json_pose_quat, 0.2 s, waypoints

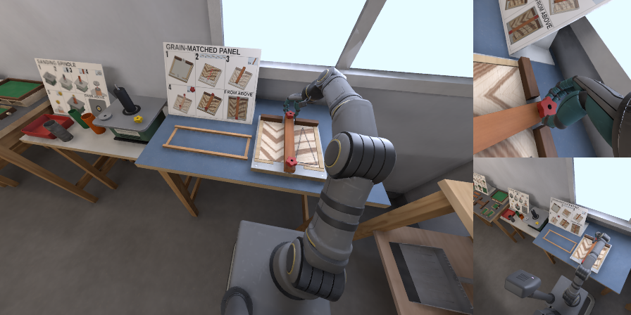R 613 46 929, -1 -1 -100, 80 60 -2, 27, tips 5 18 104, 21 58 105, 5 58 104. Base. Camera 12 172 1371, 59 11 -80, 18 -98 0
{"arm": {"position": [0.613, 0.046, 0.929], "rotation": [0.004, -0.449, -0.894, 0.007], "gripper": 0.027, "thumb": [0.005, 0.018, 0.104], "index": [0.021, 0.058, 0.105], "middle": [0.005, 0.058, 0.104]}, "base": [0.000, 0.000, 0.000]}

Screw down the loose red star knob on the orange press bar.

{"arm": {"position": [0.613, 0.045, 0.931], "rotation": [0.002, -0.652, -0.758, 0.003], "gripper": 0.013, "thumb": [0.017, 0.049, 0.093], "index": [0.018, 0.043, 0.100], "middle": [0.004, 0.045, 0.099]}}
